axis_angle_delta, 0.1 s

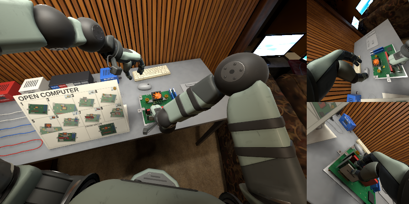R 443 47 76, 19 11 -98, 91 35 22, 1, tips 13 33 103, 20 46 105, 5 46 104, -8 36 46. L 464 121 342, 4 0 -100, -78 63 -4, 32, tips 13 -17 104, 20 -62 105, 5 -62 105, -8 -34 55. Base. Head 7 54. Camera 125 10 649, 58 7 -81, 12 -99 0

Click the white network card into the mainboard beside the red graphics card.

right position: -0.3 -0.1 -1.1; rotation: -0.72 0.69 0.04 0.5; gripper: 0.0; thumb: 0.7 4.2 -3.2; index: -0.6 -2.7 -1.7; middle: -0.2 -2.3 -1.7; ring: 0.0 0.0 0.0
left position: 0.0 0.0 0.0; gripper: 3.2; thumb: 0.0 0.0 0.0; index: 0.0 -0.1 0.0; middle: -0.1 -0.1 -0.1; ring: 0.0 0.0 0.0
